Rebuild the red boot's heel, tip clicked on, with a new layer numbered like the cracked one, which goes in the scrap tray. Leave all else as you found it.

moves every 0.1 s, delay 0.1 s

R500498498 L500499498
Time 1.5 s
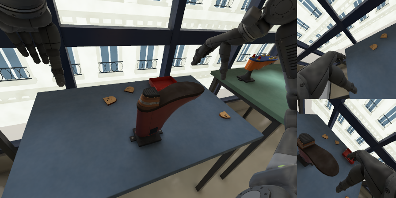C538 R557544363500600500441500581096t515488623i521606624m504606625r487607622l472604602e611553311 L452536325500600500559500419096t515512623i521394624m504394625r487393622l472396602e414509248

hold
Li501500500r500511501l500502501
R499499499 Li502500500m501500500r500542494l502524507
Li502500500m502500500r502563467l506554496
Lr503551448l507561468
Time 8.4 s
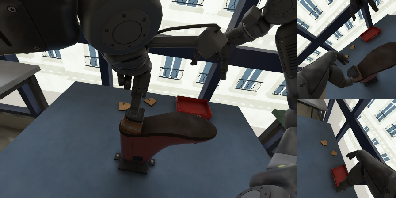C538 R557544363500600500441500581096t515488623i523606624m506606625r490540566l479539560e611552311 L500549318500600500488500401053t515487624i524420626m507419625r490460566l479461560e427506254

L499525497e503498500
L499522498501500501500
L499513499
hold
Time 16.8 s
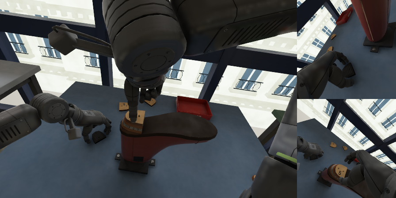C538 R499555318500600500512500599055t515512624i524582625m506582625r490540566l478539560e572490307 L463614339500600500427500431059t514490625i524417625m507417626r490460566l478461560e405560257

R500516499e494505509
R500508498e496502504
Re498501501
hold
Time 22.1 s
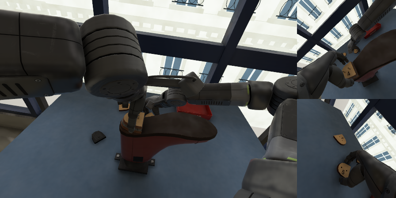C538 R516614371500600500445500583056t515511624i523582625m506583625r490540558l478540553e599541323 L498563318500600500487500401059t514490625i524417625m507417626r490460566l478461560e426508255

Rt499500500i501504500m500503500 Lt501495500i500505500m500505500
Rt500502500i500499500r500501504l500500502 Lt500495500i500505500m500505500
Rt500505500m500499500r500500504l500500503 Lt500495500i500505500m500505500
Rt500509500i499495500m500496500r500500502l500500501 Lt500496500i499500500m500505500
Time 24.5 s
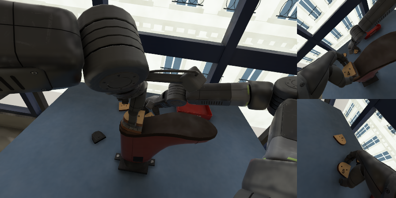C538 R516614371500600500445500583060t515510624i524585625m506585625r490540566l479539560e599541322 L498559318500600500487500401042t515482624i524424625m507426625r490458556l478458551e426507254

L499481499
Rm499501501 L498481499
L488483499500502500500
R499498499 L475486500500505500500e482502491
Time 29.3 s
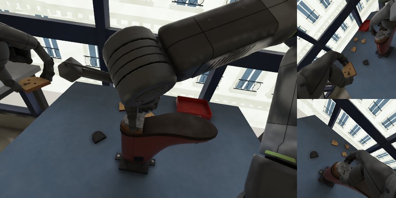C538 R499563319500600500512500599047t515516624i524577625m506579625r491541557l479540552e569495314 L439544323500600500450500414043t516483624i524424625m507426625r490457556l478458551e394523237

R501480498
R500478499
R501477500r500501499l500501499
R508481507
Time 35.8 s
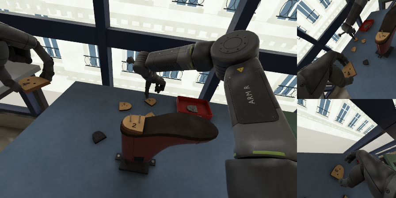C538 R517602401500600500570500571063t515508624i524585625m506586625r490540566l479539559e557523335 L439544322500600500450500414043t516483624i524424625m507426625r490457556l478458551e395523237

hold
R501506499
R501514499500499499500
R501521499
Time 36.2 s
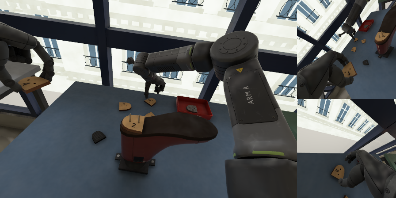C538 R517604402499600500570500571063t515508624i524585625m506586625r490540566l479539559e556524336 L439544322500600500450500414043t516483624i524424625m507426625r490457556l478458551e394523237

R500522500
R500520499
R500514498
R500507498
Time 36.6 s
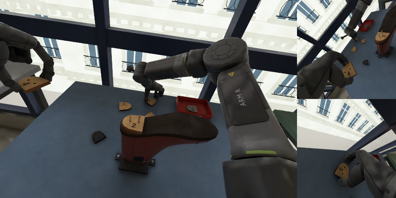C538 R517613402500600500570500572063t515508624i524585625m506586625r490540566l479539559e554528337 L439544322500600500450500414043t516483624i524424625m507426625r490457556l478458551e394523237

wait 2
Rt500503500i500497500m500497500
Rt500505500i500495500m500495500
R500499499t500505500
Rt500505500i500495500m500495500
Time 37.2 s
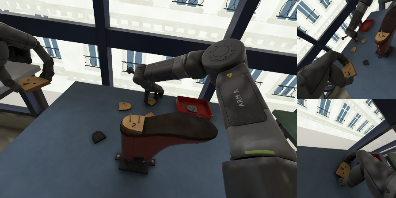C538 R517614402500600500570500572058t515510624i524583625m506584625r490540566l479539559e554529338 L439544322500600500450500414043t516483624i524424625m507426625r490457556l478458551e394523237

Rt500504500i500495500m500495500
Rt500504500i500495500m500495500
Rt500499500i499500500m499500500
Rt500505500i499499500m500499500r500500499
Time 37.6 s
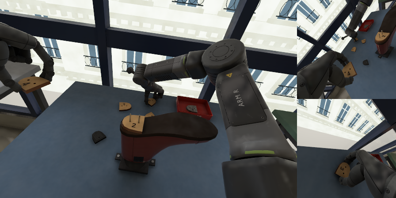C538 R517614402500600500570500572050t515513624i524578626m506579625r490540566l479539559e554529338 L439544322500600500450500414043t516483624i524424625m507426625r490457556l478458551e394523237

Rt501510499i499497499m500497499r500500497l500500498
Rt501513499i500495499m500495499l501500497
Rr500500497
Rt500512499i500493500m500494499r500500497l501501497
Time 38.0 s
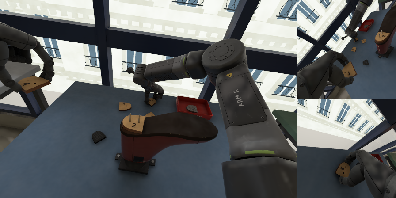C538 R517614402500600500569500572049t515515624i524578625m506578625r490540563l479539557e554529338 L439544322500600500450500414043t516483624i524424625m507426625r490457556l478458551e394523237

Rm500494499r500500497
Rr500500497l500500498
Rr500500497l500500498
R500498499
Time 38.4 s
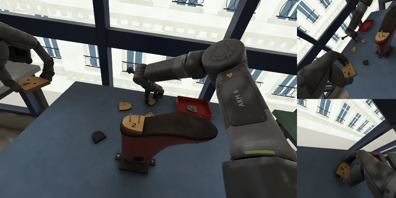C538 R517614402500600500570500572047t515515624i524577626m506578625r491540560l479540554e554529338 L439544322500600500450500414043t516483624i524424625m507426625r490457556l478458551e394523237

R500490499t501512498i499494499r500501498l500501498
R499480497500498500500
R498473490500493500500
R496470483500488500500r499501499l500501499
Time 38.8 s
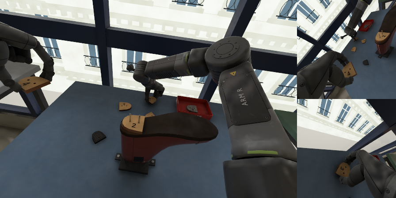C538 R517609401500600500568500573047t515515624i524577626m506578625r491541558l479541552e555527337 L439544322500600500450500414043t516483624i524424625m507426625r490457556l478458551e395523237

R496471479500484500500
R495473477500481500500
R495475476500480500500r500501499l500500499
R494475476500481500500
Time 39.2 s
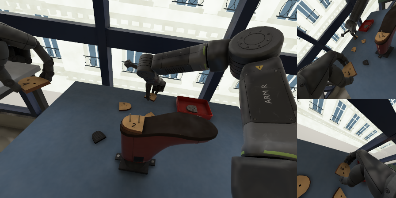C538 R515598393500600500549500587047t515515624i524577625m506578625r490541557l478542552e564520333 L439543322500600500450500414043t516483624i524424625m507426625r490457556l478458551e394523237

R494475476500481500500e526496490
R494474476500481500500e526497489
R495474476499481500500
R495475476499481500500
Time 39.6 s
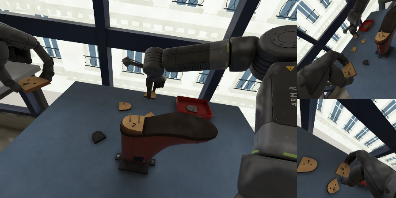C538 R513588383500600500523500597047t515515624i524577625m506578625r490542556l478542551e576517328 L439543322500600500450500414043t516483624i524424625m507426625r490457556l478458551e394523237

R494474476500481500500
R494475476500481500500
R494474476500481500500
R495474476500480500500
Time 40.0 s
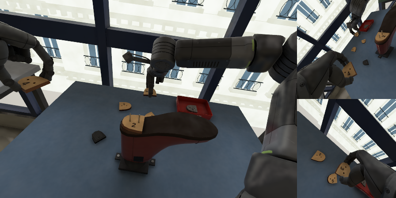C538 R511578374500600500496500600047t515515624i524577625m506578625r490542556l478542551e585516323 L439543322500600500450500414043t516483624i524424625m507426625r490457556l478458551e394523237

R495474476500480500500
R495475476499481500500
R494475476499481500500
R494475476500481500500
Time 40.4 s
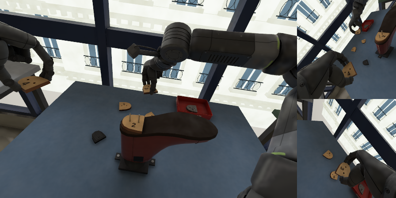C538 R509568365500600500469500595047t515515624i524577625m506578625r490542556l478542551e592517319 L439543322500600500450500414043t516483624i524424625m507426625r490457556l478458551e394523237

R494475476500481500500
R495475476500481500500
R495475476500481500500
R494475475500481500500
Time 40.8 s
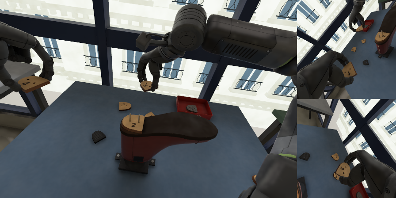C538 R506558355500600500444500583047t515515624i524577625m506578625r490542556l478542551e596518316 L439543322500600500450500414043t516483624i524424625m507426625r490457556l478458551e394523237

R494476475499481500500
R494479475499481500500
R494484473500481500500
R494489471500481500500
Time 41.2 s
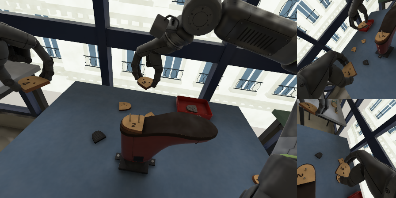C538 R504549345500600500423500564047t515515624i524577625m506578625r490542556l478542551e598518314 L439543322500600500450500414043t516483624i524424625m507426625r490457556l478458551e394523237

R494494470500481500500
R493497469499481500500e501506504
R492501468499481500500
R492504467500481500500
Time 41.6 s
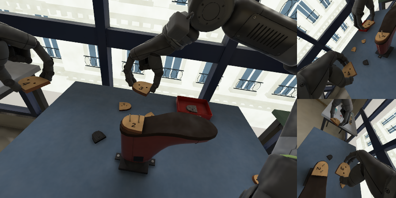C538 R501548333500600500409500541047t515515624i524577625m506578625r490542556l478542551e598519315 L439544323500600500450500414043t516483624i524424625m507426625r490457556l478458551e394523237

R492504467500481500500
R493505468500482500500
R495512476499487500500
R497518486499492501500
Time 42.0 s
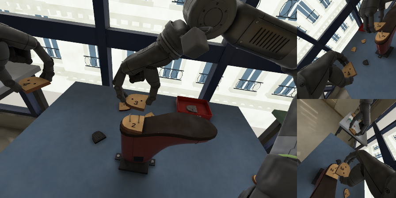C538 R498551321501600501401500516047t515515624i524577625m506578625r490542556l478542551e598519316 L439544323500600500450500414043t516483624i524424625m507426625r490457556l478458551e394523237

R499514494
R500505498500499500500
hold
hold
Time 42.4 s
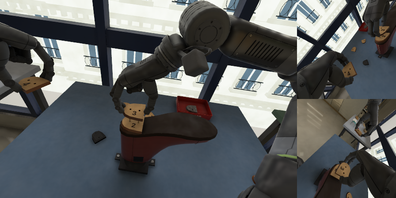C538 R497555319500600500401500511047t515515624i524577625m506578625r490542556l478542551e598522316 L439544323500600500450500414043t516483624i524424625m507426625r490457556l478458551e394523237

R500499498
R499502498500501500500
R499504498
R499504498500501500500
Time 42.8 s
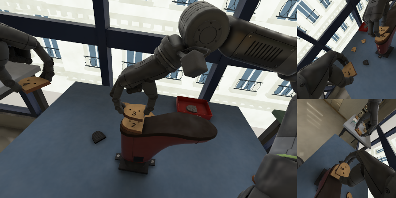C538 R497556319500600500401500512047t515515624i524577625m506578625r490542556l478542551e598521317 L439544323500600500450500414043t516483624i524424625m507426625r490457556l478458551e394523237

R500504498
R500504499
R500504499
R499506499
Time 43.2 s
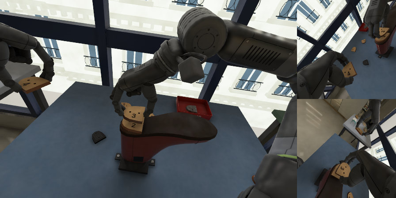C538 R497558319500600500401500513047t515515624i524577625m506578625r490542556l478542551e598522317 L439544323500600500450500414043t516483624i524424625m507426625r490457556l478458551e394523237

R499505499
R499505499
R499505498
R500506498
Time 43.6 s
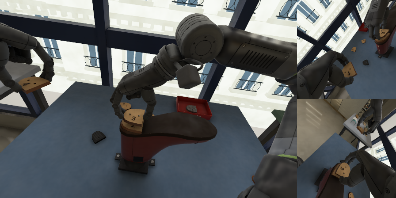C538 R497561319500600500401500513047t515515624i524576625m506577625r490542556l478542551e598523317 L439544323500600500450500414043t516483624i524424625m507426625r490457556l478458551e394523237

R500505499
R499505499
R499504499
R500505498
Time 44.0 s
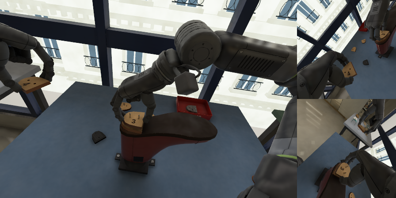C538 R497563319500600500401500513047t515515624i524576625m506577625r490542556l478542551e599524317 L439544323500600500450500414043t516483624i524424625m507426625r490457556l478458551e394523237

R500505499 Lt500488499m499505499
hold
R500499499
hold
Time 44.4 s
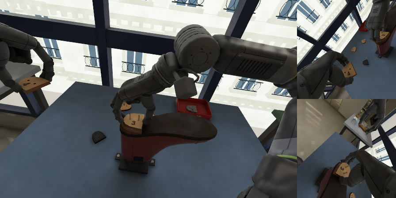C538 R497565319500600500401500513047t515515624i524576625m506577625r490542556l478542551e599525318 L439544323500600500450500414043t515483625i524424625m506426625r490457556l478458551e394523237

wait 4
Rt500512499i500495499r500501500
Rt500506500i500498500m500498500
Rt500499500i499500500m500501500r500499500
Ri500501500r500499500
Rt500499500i500502500m500502500
Rt500498500i500502500m500502500
Rt500497500i500503500m500503500
R499499498t500494500i500507500m500506500r500498502l500499501
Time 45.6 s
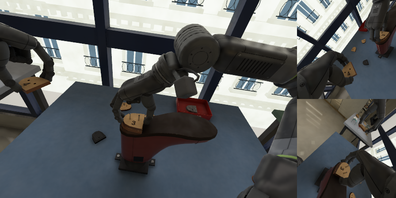C538 R497564319500600500401500513053t515512624i524579625m506580625r490542556l478542551e599525317 L439544323500600500450500414043t515483625i524424625m506426625r490457556l478458551e394523237

Rt500496500r500499506l501498505
Rt500498500r500499505l500499504
Rl500500504
R500493499r500500502l500499504
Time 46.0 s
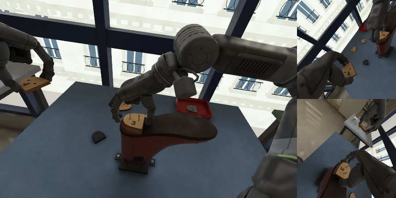C538 R497564319500600500401500513063t515507624i524585625m506585625r490540561l478540555e599524317 L439544323500600500450500414043t515483625i524424625m506426625r490457556l478458551e394523237

R500484499r500500502l501499504
R499476500r500500502
R498473501501501500500r500500502
R492474513501505500500r500500502l500500501
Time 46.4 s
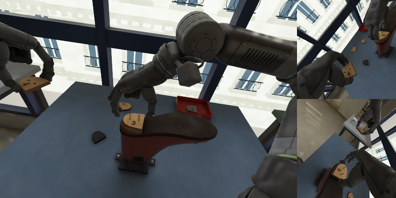C538 R497558319500600500401500513063t515507624i524586625m506585625r490540564l479539559e598522317 L439544323500600500450500414043t515483625i524424625m506426625r490457556l478458551e394523237

R484478530500510500500t500501500i500499500r500500502
R481486543500514500500t500503500m500499500
R483496548500517500500t500507500i499497500m500497500r500500499l500500499
R494510546500518500500t500503500i500497500r500500501l501500500
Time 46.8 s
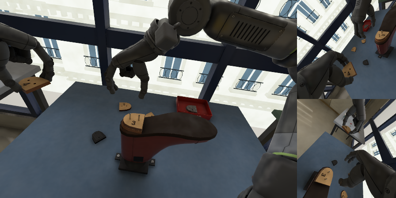C538 R491551333500600500404500528061t515509624i524585625m506585625r490540566l479539560e592514317 L439544323500600500450500414043t515483625i524424625m506426625r490457556l478458551e394523237

R507526540501518500500t500503500i500498500r499500500
R517537534501518500500t500499500r500500501e510519505 L508499497500499500500
R522543528501517500500 L520501497500496500500
R524544525501515500500 L533503497500494500500
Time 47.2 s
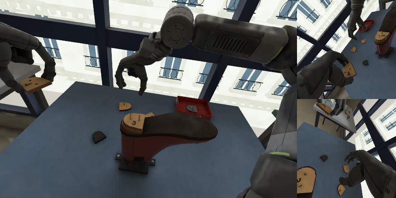C538 R495562349501600500414501551055t515512624i524583625m506582625r490540566l479539560e591516319 L441544322500600500451500413043t515483625i524424625m506426625r490457556l478458551e395523237

R524544524501515500500 L543505496500492500500
R524544524500515500500 L549506495500491500500
R524545524500515500500 L551505495501490500500e520482512
R523544524501515500500 L551505496501490500500e524480513
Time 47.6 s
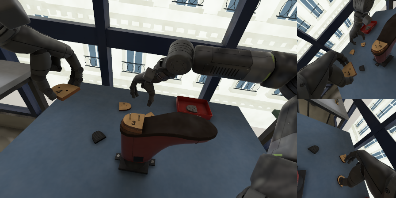C538 R504581359500600499427501568056t515511624i524583625m506582625r490540566l479539560e597526320 L459546321499600500461499408043t515483625i524424625m506426625r490457556l478458551e399519241

R523544524501515499500 L550505496500490500500e528480515
R521538521501513499500 L550505496500491500500e532480516
R516530517501510500500 L550504495500491499500
R510518510501506500500 L550505495500490499500
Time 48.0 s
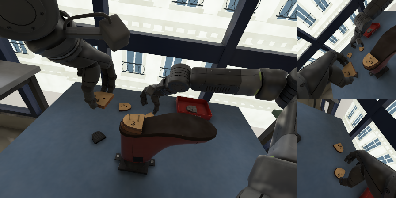C538 R513599369501600500442501581056t515511624i524583625m506582625r490540566l479539560e599533320 L480549320499600500474500403043t515483625i524424625m506426625r490457556l478458551e410511246

R504507504500503500500 L550506495500490500500
L538510496501493500500
R500498498 L521516497501496500500
L507515498
